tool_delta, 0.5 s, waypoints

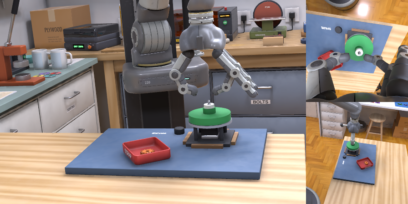R 107 306 1244, 0 100 0, 98 0 -19, 36, tips 0 -31 158, 30 118 163, 0 28 160, -30 117 164. Camera 445, -2 25 97, 100 8 0

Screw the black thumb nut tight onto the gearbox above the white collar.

R549429524500501408501t500500500i500507494m500500500r500508494
